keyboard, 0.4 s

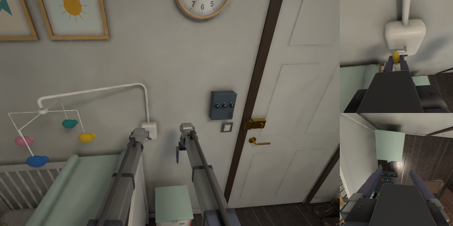R 88 736 738, 0 100 0, 100 0 8, 80. L -175 644 871, -6 63 78, 100 0 8, 18. Camera 1770, 0 48 88, 100 1 0

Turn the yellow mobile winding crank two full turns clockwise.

R> d1 L> d21 r26 w1 i7 x4
